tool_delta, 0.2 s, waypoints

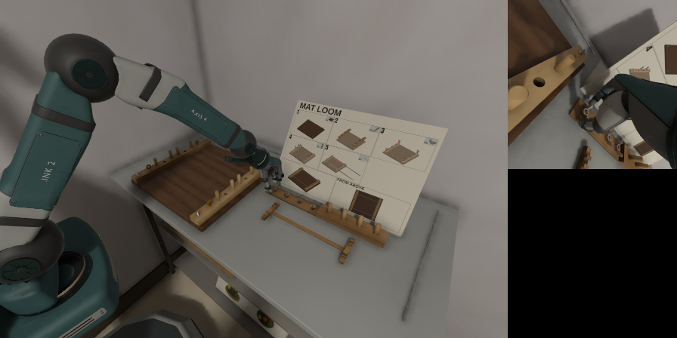R 51 499 616, 17 98 -13, 62 0 78, 19, tips 15 23 124, 15 70 126, 7 43 71. Base. Camera 526, -2 57 82, 100 4 0

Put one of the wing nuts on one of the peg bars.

R500500500500500500485t500505499i500495499m500500498
